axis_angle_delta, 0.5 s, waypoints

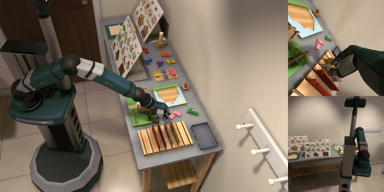R 16 723 905, 25 16 -95, -40 91 5, 14, tips 15 32 124, 21 62 126, 4 62 125. Base. Camera 856 699 2072, -65 -6 -76, -11 99 1

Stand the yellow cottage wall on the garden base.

position: 1.7 6.4 -1.1; rotation: 0.27 -0.82 0.51 2.8; gripper: 1.5; thumb: 0.0 0.0 0.0; index: 0.0 0.0 0.0; middle: 0.0 0.0 0.0
base: 0.0 0.0 0.0
